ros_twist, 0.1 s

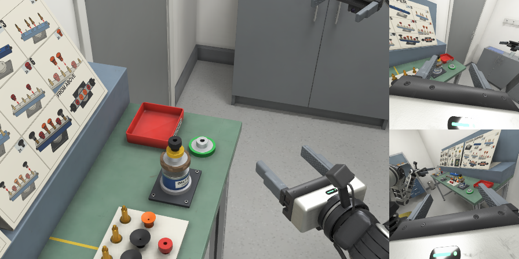R 377 -181 261, 18 98 -7, 98 -18 -6, 110. L 243 346 250, 88 -47 -7, -47 -88 -3, 77. Base. Camera 35 909 807, 43 -63 -65, -82 -57 1

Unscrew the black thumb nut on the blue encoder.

right_twist: {linear: {x: 0.000, y: 0.000, z: 0.000}, angular: {x: 0.00, y: 0.00, z: 0.00}}
right_gripper: {position: 0.110}
left_twist: {linear: {x: 0.086, y: -0.014, z: -0.023}, angular: {x: 0.84, y: -0.50, z: -0.03}}
left_gripper: {position: 0.066}
cmd_vel: {linear: {x: 0.000, y: 0.000}, angular: {z: 0.00}}
